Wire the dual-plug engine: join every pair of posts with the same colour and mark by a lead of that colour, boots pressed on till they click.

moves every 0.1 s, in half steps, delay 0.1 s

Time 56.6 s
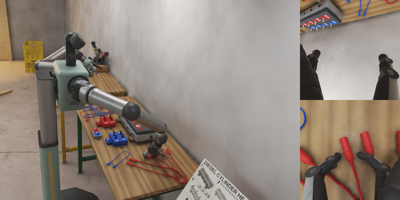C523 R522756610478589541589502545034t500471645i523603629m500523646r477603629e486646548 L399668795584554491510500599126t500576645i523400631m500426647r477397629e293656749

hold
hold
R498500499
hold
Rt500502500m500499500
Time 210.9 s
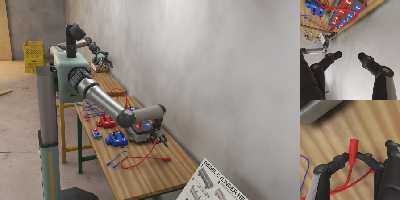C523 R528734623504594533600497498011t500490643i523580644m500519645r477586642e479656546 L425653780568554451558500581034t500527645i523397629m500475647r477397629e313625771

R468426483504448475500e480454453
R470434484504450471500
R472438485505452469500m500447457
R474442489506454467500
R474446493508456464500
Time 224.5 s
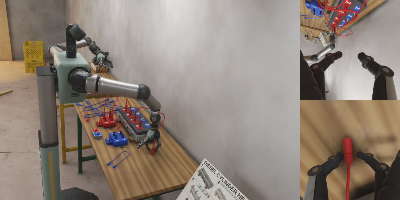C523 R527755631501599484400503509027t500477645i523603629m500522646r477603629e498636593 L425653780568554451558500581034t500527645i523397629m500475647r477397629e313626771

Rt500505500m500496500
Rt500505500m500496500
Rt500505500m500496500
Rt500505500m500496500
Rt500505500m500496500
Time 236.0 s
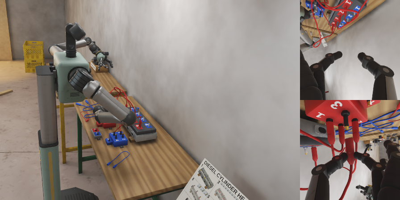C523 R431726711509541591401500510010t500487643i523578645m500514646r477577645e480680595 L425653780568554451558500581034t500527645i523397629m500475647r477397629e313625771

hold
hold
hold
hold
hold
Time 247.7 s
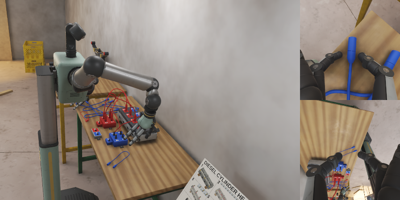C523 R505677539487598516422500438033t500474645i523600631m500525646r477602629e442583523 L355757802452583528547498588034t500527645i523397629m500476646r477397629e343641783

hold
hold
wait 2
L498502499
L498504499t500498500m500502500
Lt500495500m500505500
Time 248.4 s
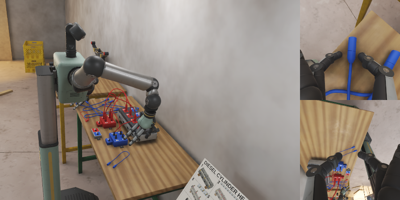C523 R505677539487598516422500438033t500474645i523600631m500525646r477602629e442583523 L355757802452584527547498588034t500527645i523397629m500475647r477397629e343641783

Lt500495500
Lt500495500m500505500
Lt500495500m500505500
Lt500495500m500505500
Lt500497500m500505500
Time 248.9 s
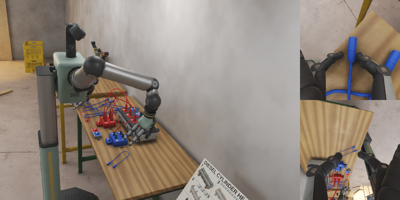C523 R505677539487598516422500438033t500474645i523600631m500525646r477602629e443583523 L355757802452583527547498588025t500521645i523397629m500479647r477397629e343641783

Lt500500499m500505500
Lt500501500m500505500
Lm500505500
Lm500505500
Lm500506500
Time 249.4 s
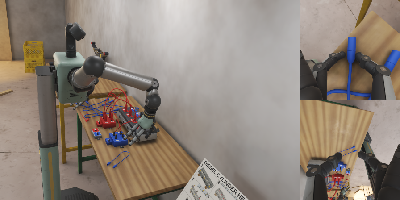C523 R505677539487598516422500438033t500474645i523600631m500525646r477602629e443583523 L355757801452583527547498588020t500521645i523397629m500483647r477397629e343641783

Lm500506500
Lm500506500
Lm500506500
Lt500492497m500512495
Lt500475488i500503502m500535478r500503502
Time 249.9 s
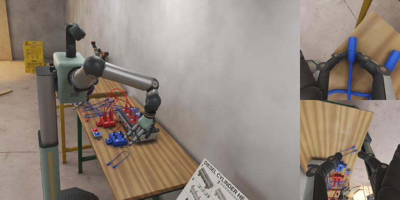C523 R505677539487598516422500438033t500474645i523600631m500525646r477602629e443583523 L355757801452583527547498588016t500521645i523397629m500488647r477397629e343641783

Lt500461476i500506505m500549457r500506505
L499502502t500458472i500506505m500551450r500507505
Li500506505m500550452r500506505
Lt500460474i500506505r500506505
Lt500461474i500507505r500507505
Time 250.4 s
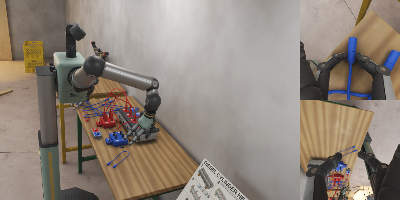C523 R505677539487598516422500438033t500474645i523600631m500525646r477602629e442583523 L355757802452584528547497588010t500518643i523404635m500490645r477405635e343641783

Li500507505
L498496499499500497500t500465479i500507504m500547460r500507504
L504478497492502489500t500469484i500507504m500543468r500507504
L509456496486502479500t500474488i500507504m500537476r500507504
L520432488480502465500t500480492i500507504m500530483r500507504
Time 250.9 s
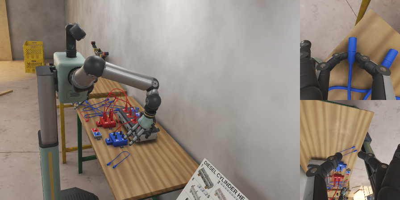C523 R506677540487598516422500438033t500474645i523600631m500525646r477602629e442583523 L356754802457587525547498588011t500518643i523414642m500490645r477414641e340638783

L529412479474502452500t500478491m500531482r500506503
L538406475471500448500t500474487i500502501m500536476
L546408470469498447500t500469484m500541470
L551412464466496448500t500466480m500545464e425458444
L555414461466494450500t500463477m500548458r500501500e437476448
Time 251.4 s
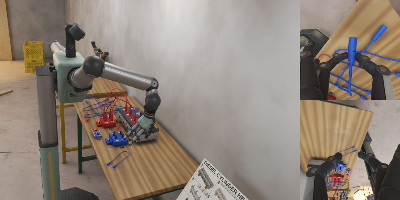C523 R505677539488598516422500438033t500474645i523600631m500525646r477602629e442583523 L367731795499600501546499589011t500519644i523420645m500490646r477421645e315618772

L557416458462492452500t500460473m500551451e452488458
L558414456459492453500r500501500e462494466
L559414452457492457500t500461474e476502476
L561414449454492462500e482510486
L563412445452492467500e489518494
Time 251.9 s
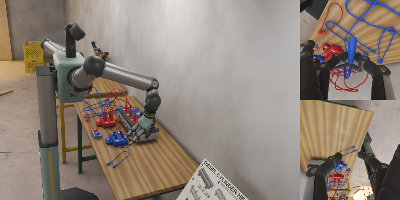C523 R505677539487598516422500438033t500474645i523600631m500525646r477602629e443583523 L384708782540586469542513590010t500518643i523419644m500490645r477423645e302614761

L560412446453492473500
L560408446454492480500
L558404447454494484500
L553402451458496489500
L548398453462496491500e500528500
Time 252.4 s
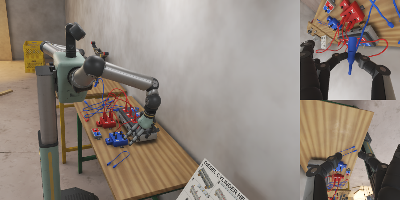C523 R505677539487598516422500438033t500474645i523600631m500525646r477602629e443583523 L401683767557557442541542581010t500518643i523419644m500490645r477423645e301619760

L544396456467498494500e502530501
L541392461470498497500e503530506
L541388465473498499500e509528509
L540388467476498498500e512530511
L537388470480498499500
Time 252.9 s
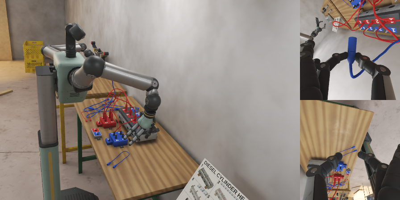C523 R505677539487598516422500438033t500474645i523600631m500525646r477602629e443583523 L414653756560538430540562568010t500518643i523419644m500490645r477423645e302626762

L535386473483498498500
L535384473485496499500
L534382475487496500500
L533382477489498499500
L534382479490498497500e551500536
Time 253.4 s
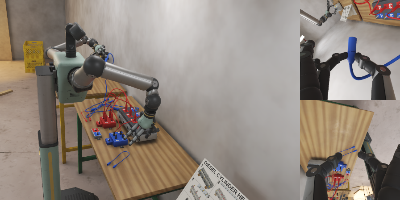C523 R505677539487598516422500438033t500474645i523600631m500525646r477602629e443583523 L424622748562528427538571559010t500518643i523419644m500490645r477423645e308631767

L534382482492498498500
L532382483494498499500
L531380485495496497500
L531380485
L531380485497498496500
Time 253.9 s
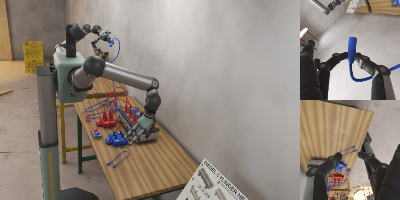C523 R505677539487598516422500438033t500474645i523600631m500525646r477602629e443583523 L434590744564524427537574556010t500518643i523419644m500490645r477423645e324625778

L530386486499498497500
L524412490
L514442494501498498500
L504470497
hold
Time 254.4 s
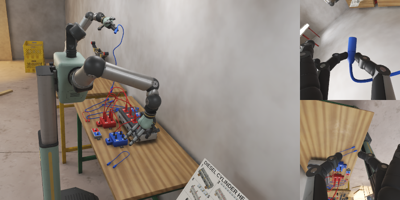C523 R506677539487598516422500438033t500474645i523600631m500525646r477602629e442583523 L441566742565523427537573557010t500518643i523419644m500490645r477423645e343612783

L495498502499500497500
hold
hold
hold
hold
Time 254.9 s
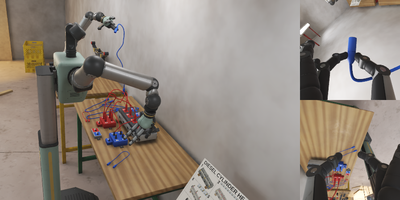C523 R505677539487598516422500438033t500474645i523600631m500525646r477602629e442583523 L441566742565522427538573556010t500518643i523419644m500490645r477423645e344612783

hold
hold
hold
hold
hold
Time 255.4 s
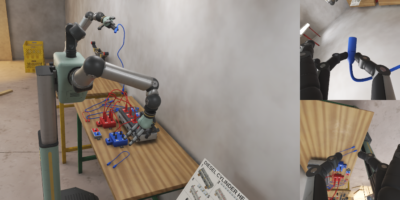C523 R505677539487598516422500438033t500474645i523600631m500525646r477602629e442583523 L441566742565522427538573556010t500518643i523419644m500490645r477423645e344612783

hold
hold
hold
hold
hold
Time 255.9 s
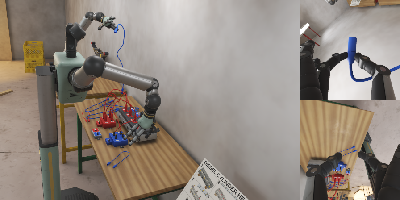C523 R505677539487598516422500438033t500474645i523600631m500525646r477602629e442583523 L441566742565522427538573556010t500518643i523419644m500490645r477423645e344612783

hold
hold
hold
hold
hold
L520490488504498502500e521478500
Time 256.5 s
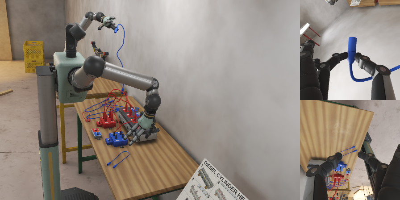C523 R505677539487598516422500438033t500474645i523600631m500525646r477602629e442583523 L441566742565522427538573556010t500518643i523419644m500490645r477423645e344612783

L547482475510498503500e547456500
L577474457513498505500e577434496
L597472441515498506500
L605474427518498505500
L598480419518498505500
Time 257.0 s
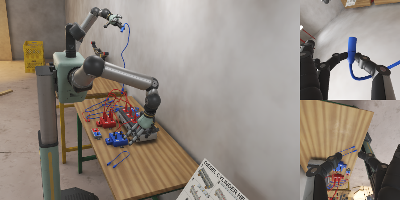C523 R505677540488598516422500438033t500474645i523600631m500525646r477602629e442583523 L456562734565531430535570563010t500518643i523419644m500490645r477423645e359599782

L588488411518500505500
L581496407519502503500e581436455
L574504404517504502500e576444450
L569512401517506502500e576454447
L564522398517508502500e573460444
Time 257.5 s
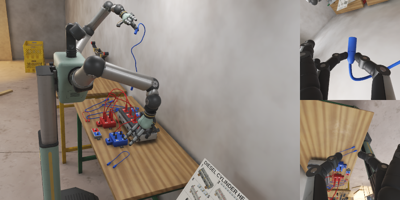C523 R505677539487598516422500438033t500474645i523600631m500525646r477602629e442583523 L482560710562545436533560573010t500518643i523419644m500490645r477423645e383580771

L559526393516508500500e570464440
L550530393516510500500e566472440
L541532390516512500500e564474435
L534538389516512500500e562478431
L530544389516514500500e559482427
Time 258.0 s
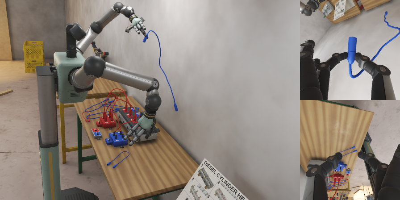C523 R506677539487598516422500438033t500474645i523600631m500525646r477602629e442583523 L498568680555556438539548579010t500518643i523419644m500490645r477423645e402570754

L524548391516516500500e557486428
L520552390517516498500
L513556391517516498500
L507560393517518498500
L500562394514520499500
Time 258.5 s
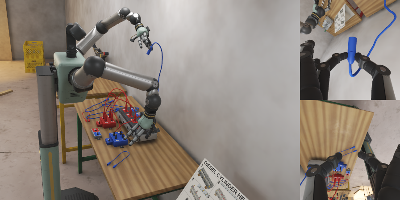C523 R506677539487598516422500438033t500474645i523600631m500525646r477602629e442583523 L506582649546566441550535579010t500518643i523419644m500490645r477423645e416566734

L495566395515520497500
L491570398514520496500
L487574400514520496500
L485578408514520496500e528514431
L484584412512522495500t500465479i500501500m500548459r500502501e527518433
